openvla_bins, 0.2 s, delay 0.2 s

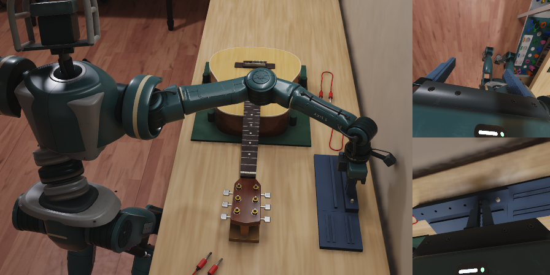R 404 144 1480, 2 76 64, -11 64 -76, 6. L -572 -406 1700, 2 76 65, 96 16 -23, 110. Base. Camera 1119, -2 -76 -65

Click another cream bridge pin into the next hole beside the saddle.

128 121 122 128 128 128 1 128 128 128 128 128 128 255 128 128 128
